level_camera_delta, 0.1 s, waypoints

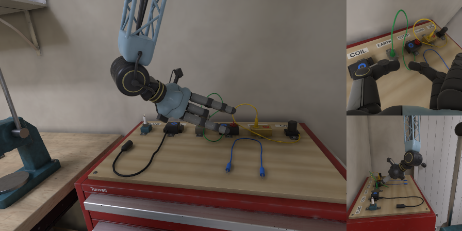R 61 236 637, 63 63 46, 66 -12 -74, 19, tips 0 -22 158, 30 125 157, 0 20 160, -30 124 158. Camera 315, -3 33 95, 100 9 0

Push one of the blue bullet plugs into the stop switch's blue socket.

R530465445437492479500t500500500i500499500m500500500r500501499
